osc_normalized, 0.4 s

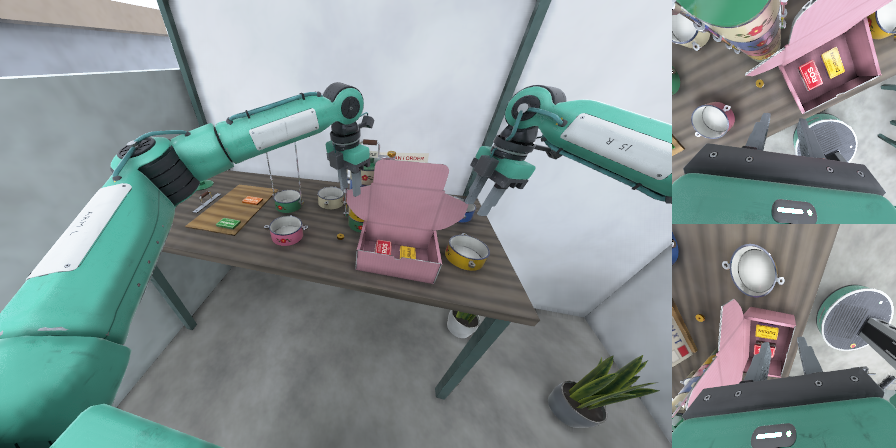R 662 -201 255, -2 12 -99, -93 -36 -3, 40. L 681 110 253, 12 -10 -99, -61 -79 0, 40. Base. Camera 141 20 537, 78 19 -60, 23 -97 0

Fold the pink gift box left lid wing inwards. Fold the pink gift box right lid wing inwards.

[0.446, -0.029, -0.014, 0.132, 0.051, -0.434, 0.28, 0.397, 0.008, -0.057, -0.067, -0.102, -0.172, 0.26, 0.000, 0.000, 0.000]
